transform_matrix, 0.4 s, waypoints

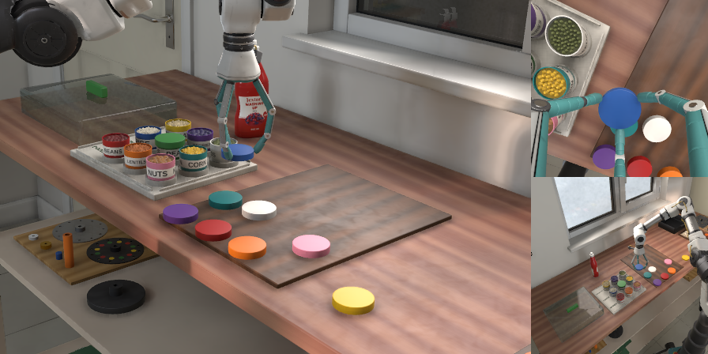R 308 -543 1030, 0 0 -100, -90 -43 0, 61, tips 0 -36 199, 32 18 199, -33 20 200. Base. Camera -1261 -307 1603, 91 -17 -37, -18 -98 2
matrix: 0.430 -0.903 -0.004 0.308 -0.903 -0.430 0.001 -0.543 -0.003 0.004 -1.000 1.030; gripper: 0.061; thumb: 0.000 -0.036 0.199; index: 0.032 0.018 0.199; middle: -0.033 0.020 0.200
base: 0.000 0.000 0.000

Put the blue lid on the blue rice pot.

matrix: 0.468 -0.884 0.005 0.449 -0.884 -0.468 0.002 -0.437 0.000 -0.005 -1.000 1.030; gripper: 0.046; thumb: 0.000 -0.028 0.197; index: 0.022 0.012 0.197; middle: -0.022 0.013 0.198
